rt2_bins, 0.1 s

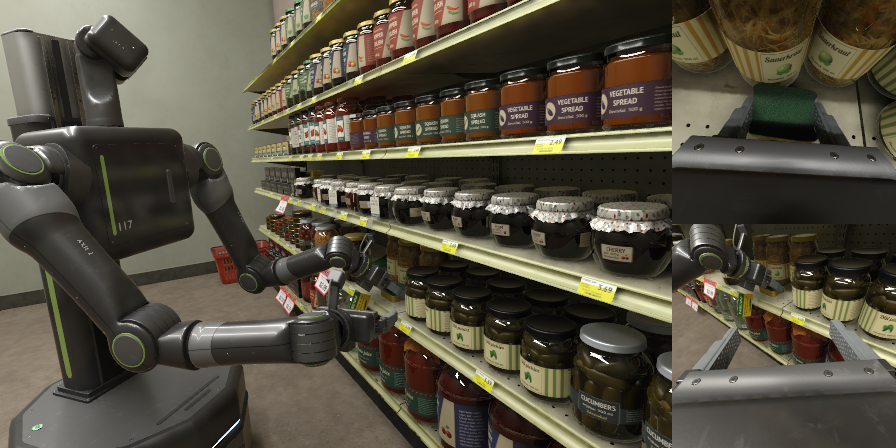R 591 73 90, 3 98 -21, 100 -3 0, 110. L 561 410 18, 53 54 -66, 71 -70 0, 69. Camera 869 -650 411, -40 90 -17, 92 39 -8

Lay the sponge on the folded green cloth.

0 128 128 128 128 128 128 0 124 132 128 128 128 128 97
